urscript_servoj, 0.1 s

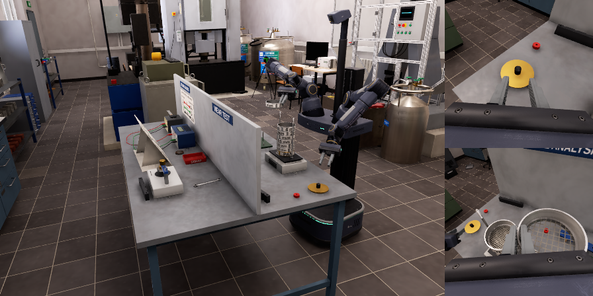R joints 12 47 65 107 68 -51 77, 547 55 376, 76 38 -52, 44 -90 0, 6. L joints 51 51 29 107 17 -44 128, 565 437 114, 75 35 -57, 42 -91 0, 35. Torso joints 577. Base. Camera 1858 1542 848, -47 -80 -36, -85 52 -4
servoj([0.2064, 0.8151, 1.1406, 1.8708, 1.1786, -0.8855, 1.3363]) # right
rq_move(241) # right
servoj([0.8900, 0.8825, 0.5107, 1.8735, 0.3054, -0.7638, 2.2366]) # left
rq_move(175) # left
set_torso([0.577])
set_base([0.000, 0.000, 0.0000])

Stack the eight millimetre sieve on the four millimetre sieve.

servoj([0.0369, 0.8829, 1.1010, 1.7960, 1.1602, -0.9741, 1.3798]) # right
rq_move(255) # right
servoj([0.8916, 0.8868, 0.5104, 1.8716, 0.3007, -0.7647, 2.2382]) # left
set_torso([0.578])
